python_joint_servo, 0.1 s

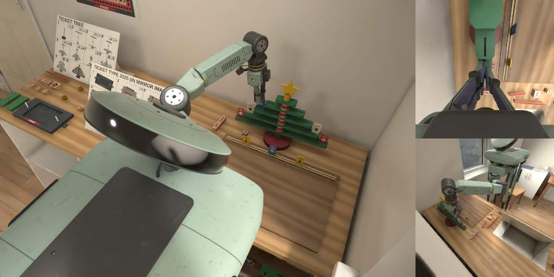R joints -46 110 83 70 64 98 -122, 813 39 191, 1 -18 -98, -100 -4 0, 2. Torso joints 576. Base. Camera -133 -242 986, 60 33 -73, 48 -88 0
arm.servo_j([-0.795, 1.919, 1.445, 1.226, 1.120, 1.705, -2.127])
arm.gripper.move(0.002)
torso.move(0.576)
base.move(0.000, 0.000, 0.000)

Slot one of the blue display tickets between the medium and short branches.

arm.servo_j([-0.798, 1.916, 1.446, 1.230, 1.120, 1.701, -2.127])
arm.gripper.move(0.000)
